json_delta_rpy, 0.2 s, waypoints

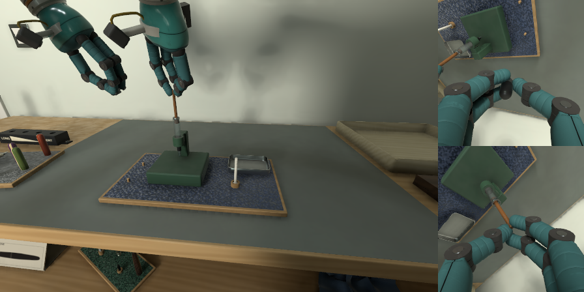R 570 152 1005, 48 10 -87, 53 76 38, 0, tips 0 -7 144, 12 6 146, -12 0 144. L 583 297 1003, 21 -40 -89, 26 90 -35, 2, tips 0 9 145, 12 -9 146, -12 -10 147. Base. Head 8 25. Camera 199 13 1058, 90 13 -42, 14 -99 0

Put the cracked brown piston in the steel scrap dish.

{"right": {"position": {"x": 1.4, "y": -2.6, "z": 25.0}, "rotation": {"roll": 1.5, "pitch": 0.2, "yaw": -0.5}, "thumb": {"thumb_x": 0.0, "thumb_y": 13.0, "thumb_z": -6.2}, "index": {"index_x": 0.0, "index_y": -15.3, "index_z": -7.2}, "middle": {"middle_x": 0.0, "middle_y": -5.6, "middle_z": -3.7}}, "left": {"position": {"x": 0.0, "y": 0.0, "z": 0.1}, "grip": 0.00, "thumb": {"thumb_x": 0.0, "thumb_y": -5.0, "thumb_z": -2.0}, "index": {"index_x": 0.0, "index_y": 3.6, "index_z": -1.1}, "middle": {"middle_x": 0.0, "middle_y": 4.8, "middle_z": -2.2}}}
